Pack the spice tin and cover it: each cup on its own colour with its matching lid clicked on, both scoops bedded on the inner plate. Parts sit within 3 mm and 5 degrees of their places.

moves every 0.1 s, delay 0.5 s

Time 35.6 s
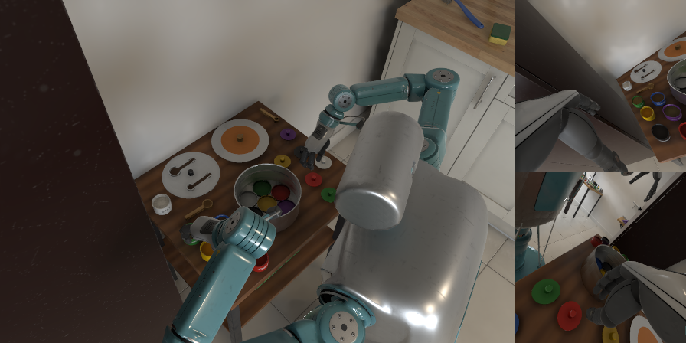C552 R551758454500600500431500427026t515526624i524567625m506567625e635699476 L480700350500600500585500447096t515512623i521394624m504394625e471681276

hold
hold
hold
R499508500t500502500i500499500m500498500
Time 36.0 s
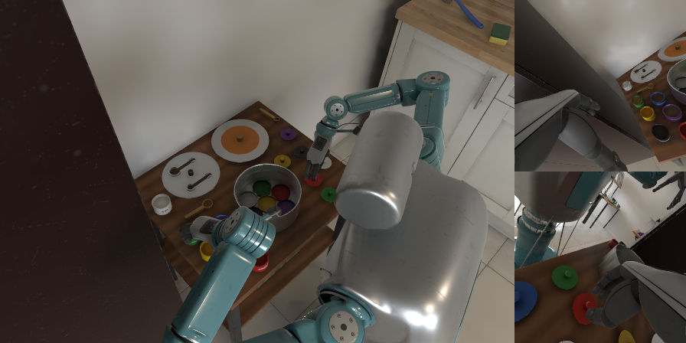C552 R552767454500600500443500418026t515526624i524567625m506567625e632702477 L480700350500600500585500447096t515512623i521394624m504394625e471681276

R498515499t500505500i500496500m500496500
R498517499m500496500
R500514500t500504500i500496500m500496500
R501508500t500504500i500496500m500496500
R500503500i500496500m500496500
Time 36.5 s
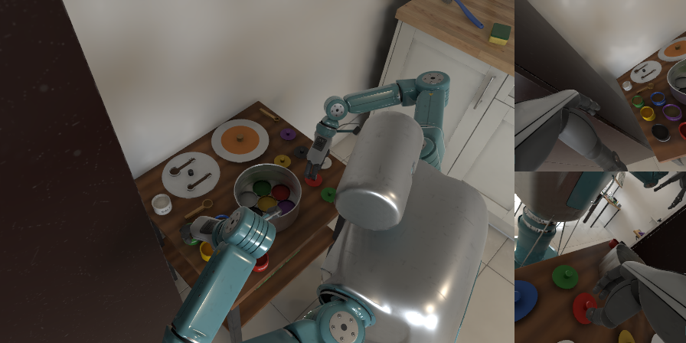C552 R552768454500600500443500418026t515526624i524567625m506567625e632702477 L480700350500600500585500447096t515512623i521394624m504394625e471681276

Rt500504500i500496500m500496500
Rt500504500i500496500m500496500
Rt500504500i500496500m500495500
Rt500499500i500495500m500501500
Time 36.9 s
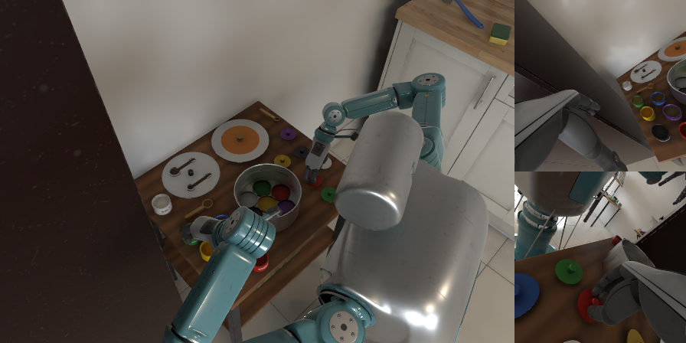C552 R552774454500600500443500418015t515532624i524562625m506561625e630704478 L480700350500600500585500447096t515512623i521394624m504394625e471681276

Rt500506498i499498499m500498498
R500498500t501512496i498497498m500495497
R500489500500499500500t501513496
R499477498500497500500i499496498
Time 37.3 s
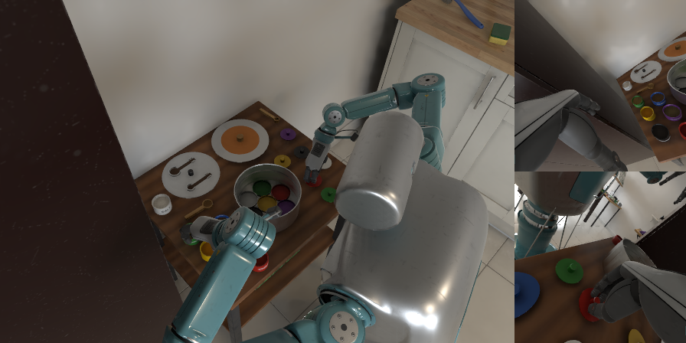C552 R552774454500600500443500418009t515534625i524558625m506558626e630704478 L480700350500600500585500447096t515512623i521394624m504394625e471681276

R496464493500494500500t501510497
R491455487500492500500e491492504
R485455477500490500500e479495507
R479461467500489500500t501511497i499495499m500494498e468499510
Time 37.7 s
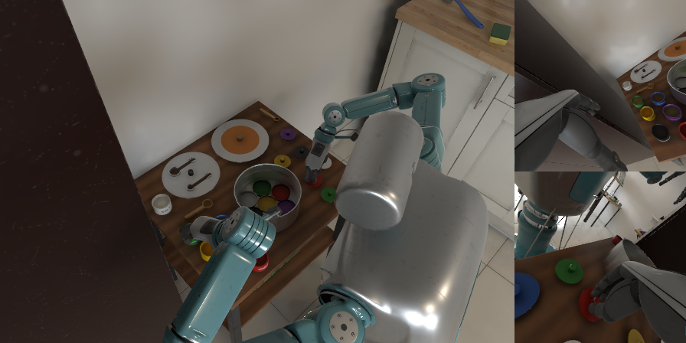C552 R552774454500600500443500418007t515536624i524557625m506558625e630704478 L480700350500600500585500447096t515512623i521394624m504394625e471681276

R475473459499489500500t501512496e455503510
R472482455499489499500i499494498
R470490452500489500500m499493497
R470496451500490500500
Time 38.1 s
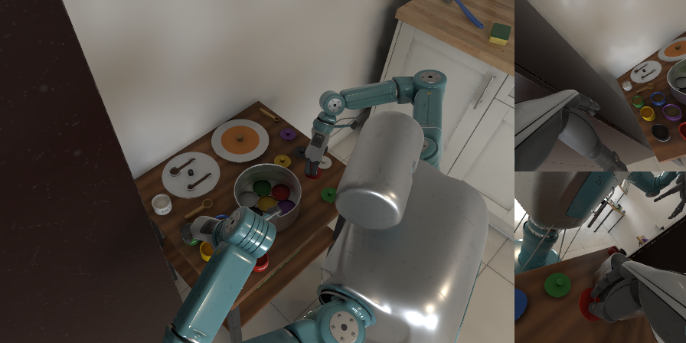C552 R549758450500600500451500413007t516536624i524557625m506558625e629702479 L480700350500600500585500447096t515512623i521394624m504394625e471680276

R470500451499490500500e438505494
R470502451499489500500t501514495i498494498e438504489
R469503451500489501500e438504483
R469504451500490501500e440505477
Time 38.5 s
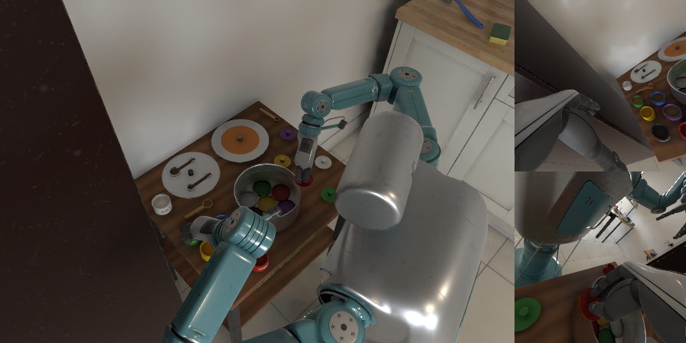C552 R538747432501600500466500406006t516536624i524557625m507558625e611702483 L480700350500600500585500447096t515512623i521394624m504394625e471681277

R470505451500490501500i499493497e443505472
R471509452499489501500e448507468
R471515454499489501500e453510464
R474521458500490500500e460512463
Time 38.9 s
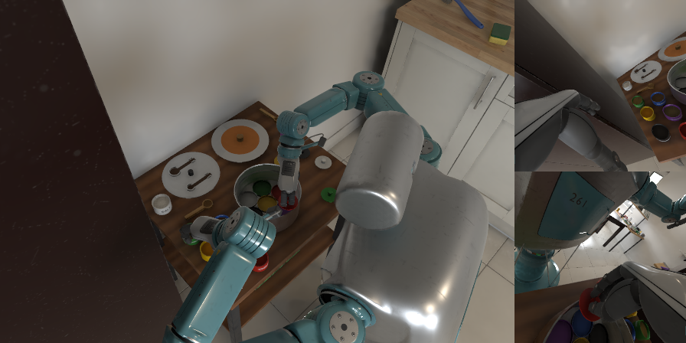C552 R523747409501600500483501401006t516536624i524557625m506557625e578705479 L480700350500600500585500447096t515512623i521394624m504394625e471680277

R482526469500491500500e473514470
R489526482500493501500
R495517493
R499506498499499501500
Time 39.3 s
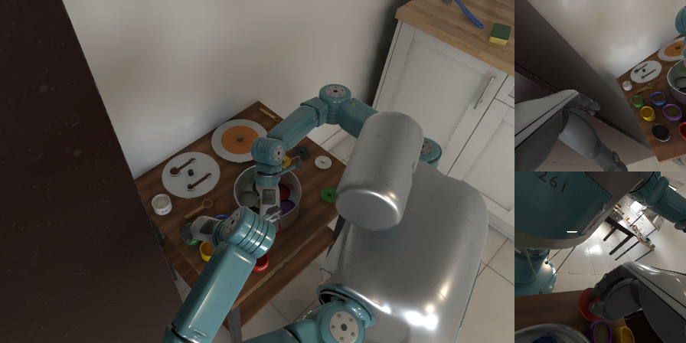C552 R510751388501600500499500400006t516536624i524557625m506557625e555708465 L480700350500600500585500447096t515512623i521394624m504394625e471680277

hold
hold
hold
hold
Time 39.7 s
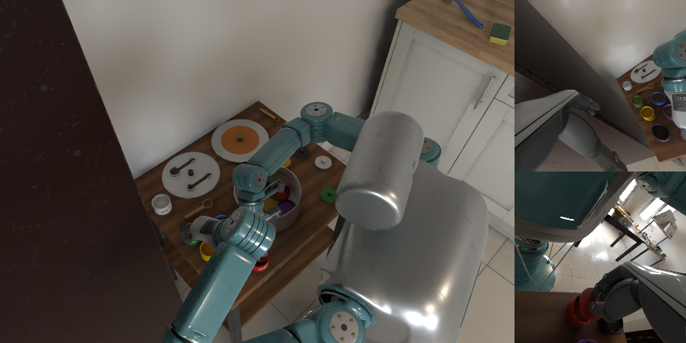C552 R505761379501600501509501400006t516537624i524557625m506557625e547713455 L480700350500600500585500447096t515512623i521394624m504394625e471680276

R499508501
R499515502499500501500
R500515502
R500511501
R500509500
